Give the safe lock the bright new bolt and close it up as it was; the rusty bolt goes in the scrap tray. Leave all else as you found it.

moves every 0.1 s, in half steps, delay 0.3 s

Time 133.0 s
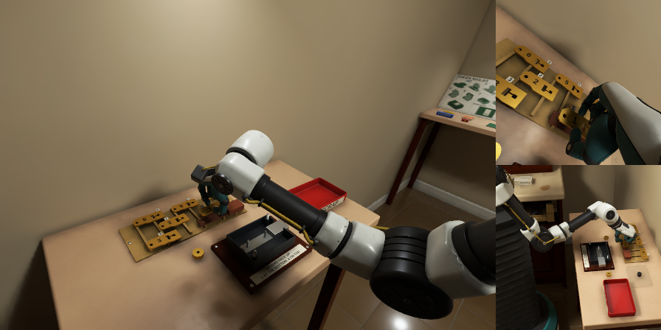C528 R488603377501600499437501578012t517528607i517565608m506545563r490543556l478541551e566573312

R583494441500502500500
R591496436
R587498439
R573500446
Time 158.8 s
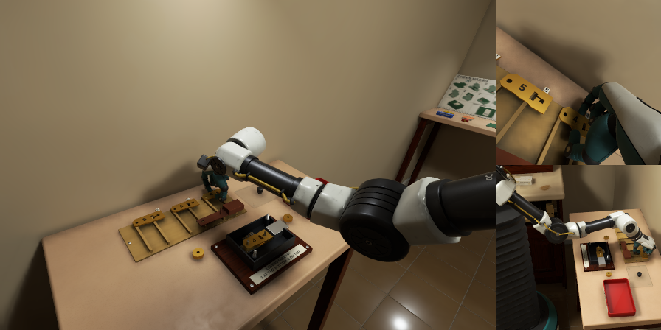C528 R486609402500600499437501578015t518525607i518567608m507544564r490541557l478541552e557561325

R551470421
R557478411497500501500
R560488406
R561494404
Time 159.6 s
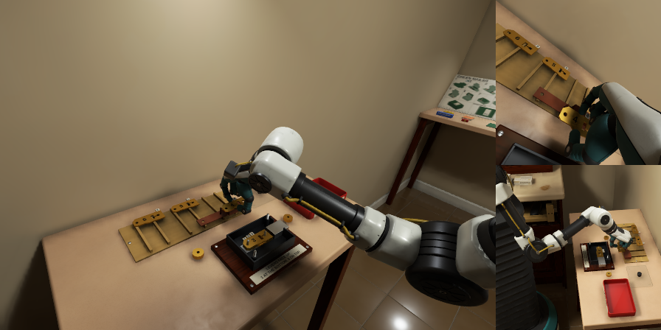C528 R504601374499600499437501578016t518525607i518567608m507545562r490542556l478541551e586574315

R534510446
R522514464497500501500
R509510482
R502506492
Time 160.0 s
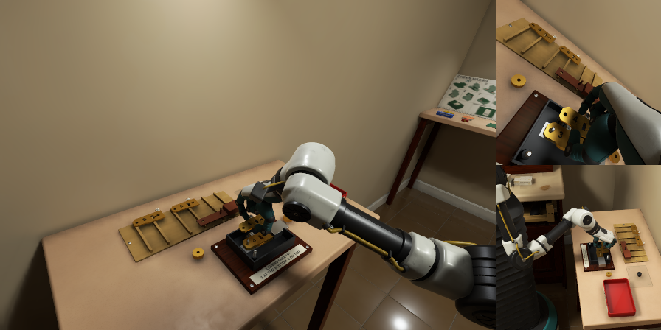C528 R514602360498600498437500577016t518525607i518567608m507545562r490542556l478541551e600576307

hold
hold
hold
hold
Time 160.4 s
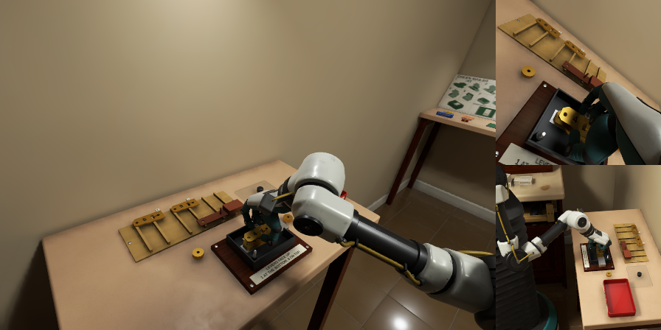C528 R516604358498600497437501577016t518525607i518567608m507545562r490542556l478541551e602576306

hold
R497498498
R496498500
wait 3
R501500498499498502500
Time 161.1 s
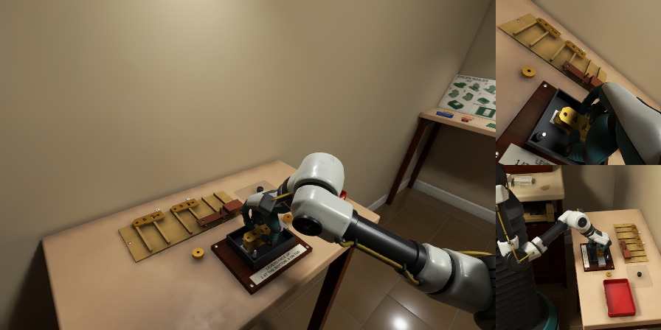C528 R515604358498600497437501577016t518525607i518567608m507545562r490542556l478541551e601577306

R501502498498496503500
R501502498
R499502497
R499504497
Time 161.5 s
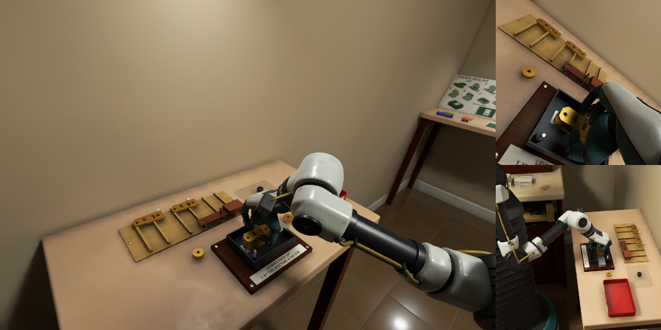C528 R515604358497600496436501577016t518525607i518567608m507545562r490542556l478541551e602576307

R499506497
hold
hold
Rt499512495
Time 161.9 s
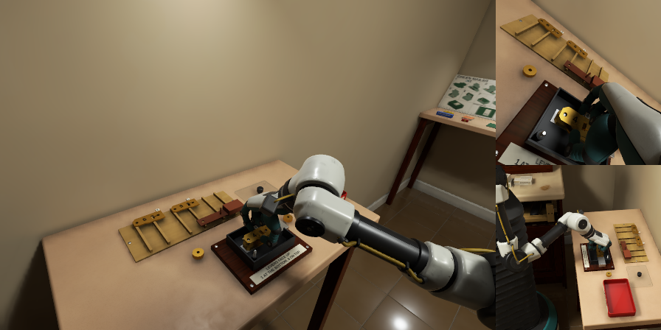C528 R515606358497600496435501576016t518525607i518567608m507545562r490542556l478541551e603576306

hold
hold
Rt500506498i501494498
Rt501500500i500499500
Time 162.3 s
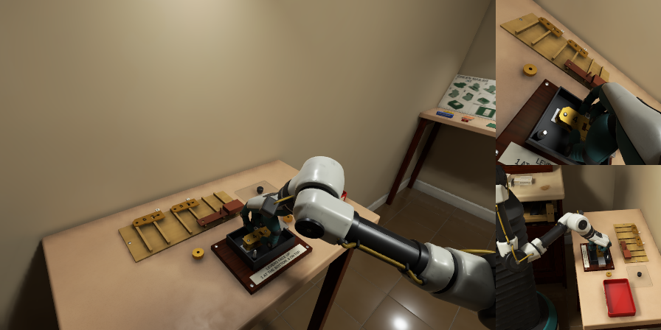C528 R515606358497600496435501576016t517525607i518567608m507545562r490542556l478541551e603576306

Rt500498500i500502500
R499496497t500495501i500505500
R498484499t499494500i499507500m500499503r500499502l500499502
R494470501t499497499i499505499m500499507r500497503l500499504
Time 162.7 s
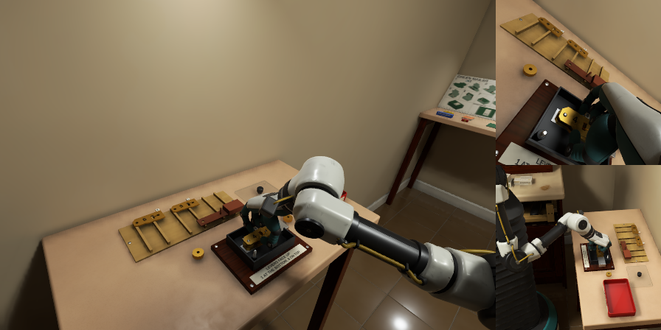C528 R515606358497600496435501576016t518525607i518567608m507545562r490542556l478541551e603576306

R475460513m500499509r500498506l500499503
R454460526r500499504l501499505
R428468540501500498500m500500505r500500503l501499504
R412480551502500497500r500500502l501499504
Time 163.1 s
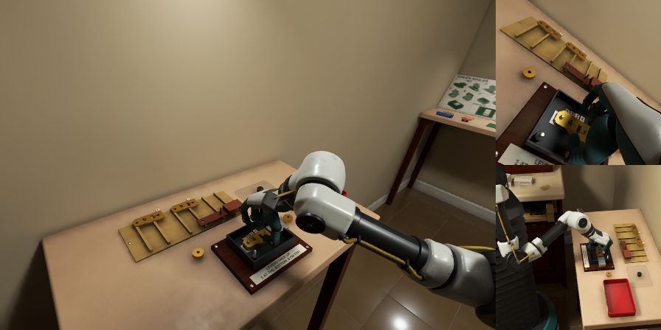C528 R514602359497600496435501576023t517520607i517573608m507544569r490540559l478540554e601575309

R402490557r500500502
R399496557504500498500r500500502
R402500557504502498500r500500502
R403504558504502498500r500500502
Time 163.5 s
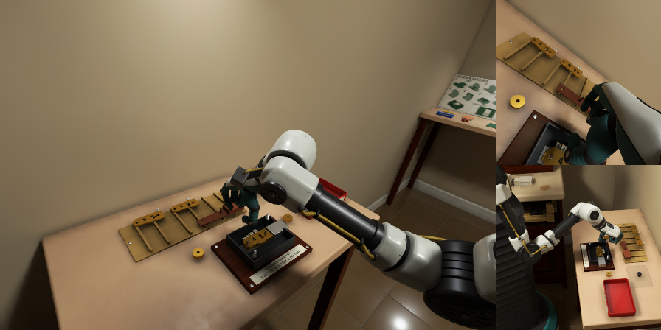C528 R499597368498600496435502576023t516520606i517574607m507544574r490540563l479539559e580575311

R406514557504502498500
R411524553504500498500
R428538540
R452544529
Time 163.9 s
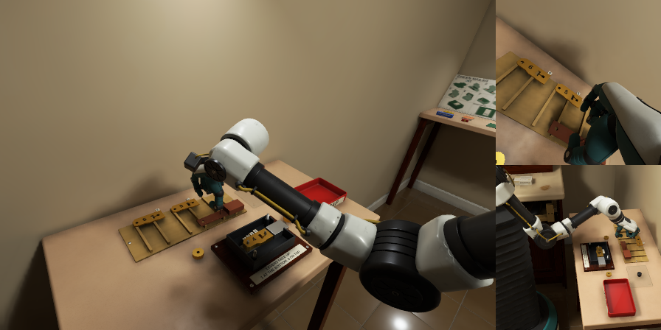C528 R480599380500600497436502577023t516520606i517574607m507544574r490540566l479539559e557568314

R475544513
R491530506
R500516500
R501504498
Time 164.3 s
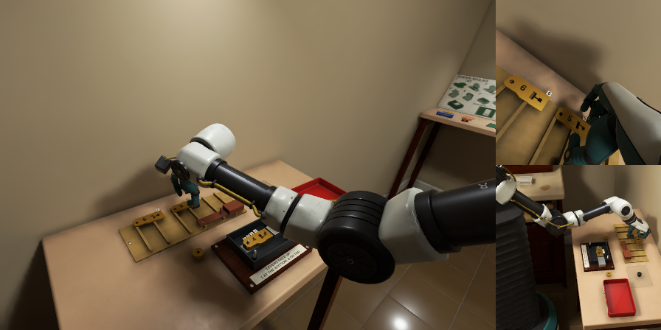C528 R468607386501600498436502577023t516520606i517574607m507544574r490540566l479539559e544560316

hold
hold
hold
hold
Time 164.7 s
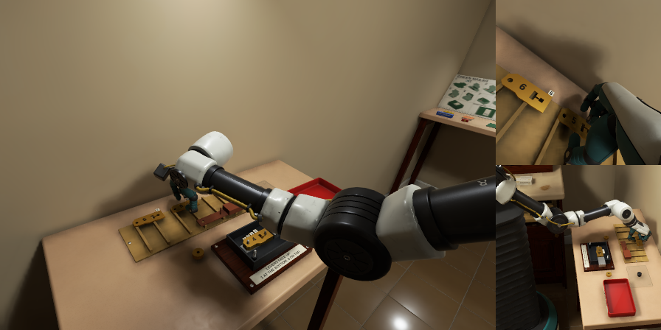C528 R468610387501600499436502577023t516520606i517574607m507544574r490540566l479539559e544560315

hold
R502494497
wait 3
R503504499
R502510501502502501500
R502508501
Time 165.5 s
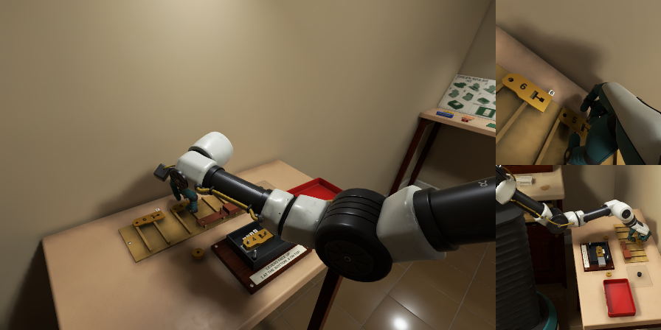C528 R468610387501600499436502577023t516520606i517574607m507544574r490540566l479539559e544560315

hold
hold
Rt501506500i501494500
Ri500498500
